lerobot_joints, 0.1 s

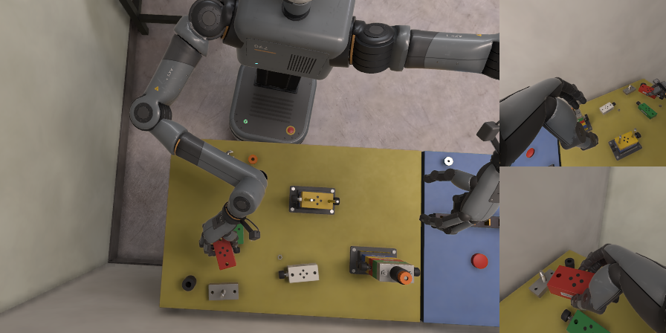R joints 68 40 -64 102 29 -100 143, 676 -67 154, 51 25 -82, 43 -90 0, 43, tips 15 18 124, 26 76 125, 6 77 125, -14 42 56. L joints 117 110 -75 90 -64 88 -151, 452 330 475, 5 -38 -92, -99 -14 0, 60, tips 17 -8 124, 27 -85 125, 6 -85 125, -13 -40 67. Torso joints 546. Base. Camera 518 -18 1126, -9 -2 -100, -20 98 0
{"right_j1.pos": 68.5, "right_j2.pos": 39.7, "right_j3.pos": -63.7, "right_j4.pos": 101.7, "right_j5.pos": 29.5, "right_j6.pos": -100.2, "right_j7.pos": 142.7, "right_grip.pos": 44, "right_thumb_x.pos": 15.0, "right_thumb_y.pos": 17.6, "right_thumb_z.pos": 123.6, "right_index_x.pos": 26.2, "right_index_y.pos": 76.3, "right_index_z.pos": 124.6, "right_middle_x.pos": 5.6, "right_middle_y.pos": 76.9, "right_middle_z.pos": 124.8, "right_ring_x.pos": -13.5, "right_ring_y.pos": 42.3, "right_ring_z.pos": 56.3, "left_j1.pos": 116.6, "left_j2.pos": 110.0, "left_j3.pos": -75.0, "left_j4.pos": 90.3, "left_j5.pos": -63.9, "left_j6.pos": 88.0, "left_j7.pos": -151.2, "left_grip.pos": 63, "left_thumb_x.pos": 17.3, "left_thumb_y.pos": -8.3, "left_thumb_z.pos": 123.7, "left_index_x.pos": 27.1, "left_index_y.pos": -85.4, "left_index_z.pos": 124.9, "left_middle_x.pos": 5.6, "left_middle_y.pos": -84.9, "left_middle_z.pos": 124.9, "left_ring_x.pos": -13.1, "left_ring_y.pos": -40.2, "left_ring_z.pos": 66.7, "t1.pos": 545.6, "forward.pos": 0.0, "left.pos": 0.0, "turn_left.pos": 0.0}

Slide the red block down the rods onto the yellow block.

{"right_j1.pos": 68.8, "right_j2.pos": 41.6, "right_j3.pos": -61.6, "right_j4.pos": 108.0, "right_j5.pos": 30.9, "right_j6.pos": -98.0, "right_j7.pos": 137.4, "right_grip.pos": 29, "right_thumb_x.pos": 20.4, "right_thumb_y.pos": 56.4, "right_thumb_z.pos": 110.4, "right_index_x.pos": 24.3, "right_index_y.pos": 55.7, "right_index_z.pos": 119.6, "right_middle_x.pos": 5.6, "right_middle_y.pos": 55.8, "right_middle_z.pos": 118.4, "right_ring_x.pos": -13.4, "right_ring_y.pos": 42.3, "right_ring_z.pos": 56.2, "left_j1.pos": 116.6, "left_j2.pos": 110.2, "left_j3.pos": -75.0, "left_j4.pos": 90.4, "left_j5.pos": -63.9, "left_j6.pos": 88.0, "left_j7.pos": -151.2, "left_grip.pos": 63, "left_thumb_x.pos": 17.2, "left_thumb_y.pos": -8.5, "left_thumb_z.pos": 123.8, "left_index_x.pos": 27.2, "left_index_y.pos": -85.7, "left_index_z.pos": 124.8, "left_middle_x.pos": 5.6, "left_middle_y.pos": -85.4, "left_middle_z.pos": 124.9, "left_ring_x.pos": -13.0, "left_ring_y.pos": -40.6, "left_ring_z.pos": 67.2, "t1.pos": 545.8, "forward.pos": 0.0, "left.pos": 0.0, "turn_left.pos": 0.0}
